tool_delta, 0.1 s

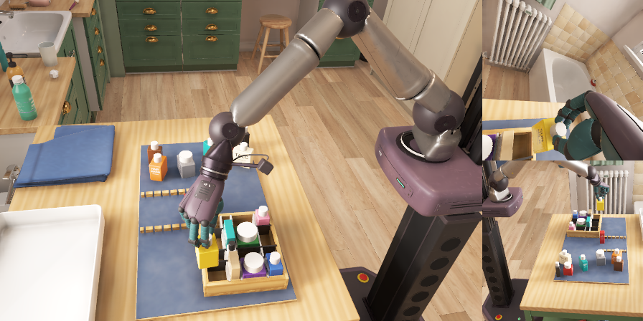R -35 683 583, -1 100 0, -41 -1 -91, 16, tips 15 32 123, 24 63 125, 6 62 125, -10 42 56, -22 42 51. Base. Camera 872, 4 63 78, 100 -6 0

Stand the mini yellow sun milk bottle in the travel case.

R520484511501501506485t503516495i498490497m500494498r500500501l500500500 B500500500
